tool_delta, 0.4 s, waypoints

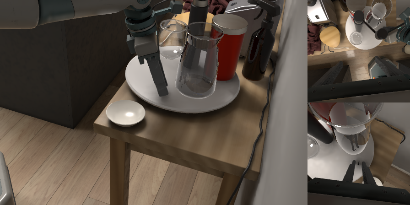R 62 536 752, 34 94 1, 2 0 -100, 26. L -2 314 983, 0 100 0, -33 0 -94, 128. Camera 587, 5 62 79, 100 -7 0

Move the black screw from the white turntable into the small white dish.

R501500508500500500500 L500500500500500500500
